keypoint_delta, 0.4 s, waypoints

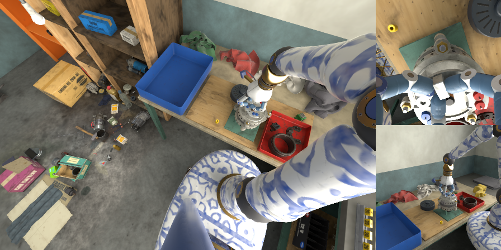R 267 545 340, -1 100 6, 99 0 16, 14, tips 0 -14 131, 14 8 131, -12 7 131. Base. Camera 711, 0 91 40, 100 0 0

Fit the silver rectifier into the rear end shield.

R500519500514500502486500497t500507495i489494493m510497494 B500500500
